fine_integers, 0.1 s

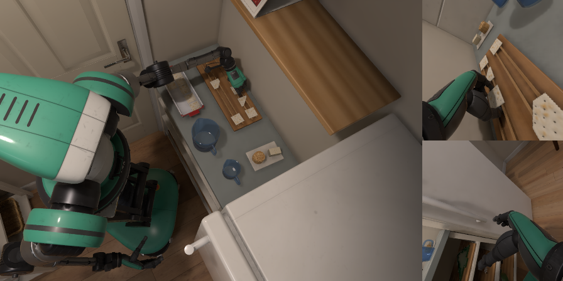R 186 -235 766, 68 73 -11, 66 -67 -36, 96, tips 15 -12 123, 21 106 124, 4 106 125, -13 107 122, -28 104 102. L 491 567 869, 24 16 -96, -56 83 0, 31, tips 15 -15 124, 15 -77 126, 6 -44 74, -10 -40 66, -22 -39 59. Base. Camera 348 -225 2089, 3 37 -93, 99 9 7
18571,-23508,76649,-18607,-4306,-14168,9600,1497,-1205,12306,2109,10566,12423,397,10634,12532,-1252,10669,12162,-2813,10437,10222,49089,56658,86897,-8381,27328,1201,3062,1477,-1484,12435,1455,-7725,12560,629,-4367,7409,-989,-4002,6597,-2161,-3900,5925,0,0,0

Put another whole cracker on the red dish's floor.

18596,-23494,76648,-18620,-4308,-14166,9600,1492,-1200,12307,2113,10562,12425,393,10631,12533,-1256,10666,12164,-2815,10434,10224,49092,56662,86961,-8382,27340,1193,1572,1577,-1784,12435,1555,-7425,12560,630,-4368,7069,-988,-4101,6359,-2061,-3900,5725,3,-5,-1
